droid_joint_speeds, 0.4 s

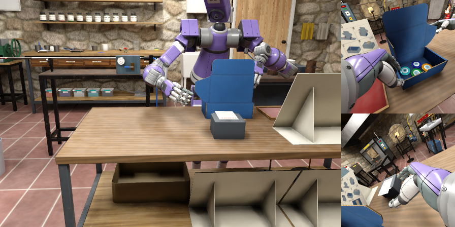R joints 69 41 -26 63 107 -43 12, 684 -249 133, 21 90 -37, 97 -23 0, 76, tips 15 1 125, 21 92 125, 4 92 125, -12 93 122. L joints 66 44 -39 128 45 -76 60, 481 71 137, -1 -41 -91, -99 12 -4, 28, tips 15 -25 124, 21 -69 125, 4 -69 126, -13 -69 121. Torso joints 399. Base. Camera 1886 -407 416, -96 6 -29, 6 100 1

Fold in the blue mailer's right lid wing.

[-0.01, 0.00, 0.00, 0.02, -0.01, 0.01, 0.02, 0.21, 0.000, 0.000, 0.000, 0.000, 0.000, 0.000, 0.000, 0.000, 0.000, 0.000, 0.000, 0.000, 0.49, -0.83, -0.80, -0.35, -0.66, -0.78, -0.03, 0.71, 0.000, 0.000, 0.000, 0.000, 0.000, 0.000, 0.000, 0.000, 0.000, 0.000, 0.000, 0.000, 0.000, 0.000, 0.000, 0.000]
